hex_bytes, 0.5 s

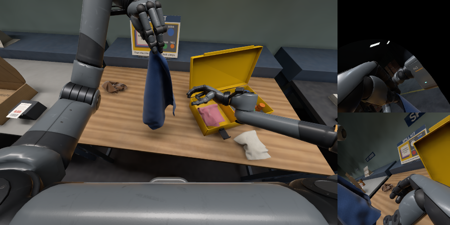R 111 401 360, -92 31 -25, -26 1 97, 38, tips 17 20 124, 26 74 125, 6 74 124, -13 40 67. L -37 152 322, 38 75 -54, -42 66 62, 0, tips 15 -41 125, 24 -51 125, 6 -49 126, -14 -43 56. Base. Head 0 55. Camera 659, 0 82 57, 100 0 0

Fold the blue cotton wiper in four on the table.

80A83581F79281E81CB8D8108827E57FD7C47F38007C37F48008008008008427B57FD78476FFFF800800800800800800800800800800800800800800800800800
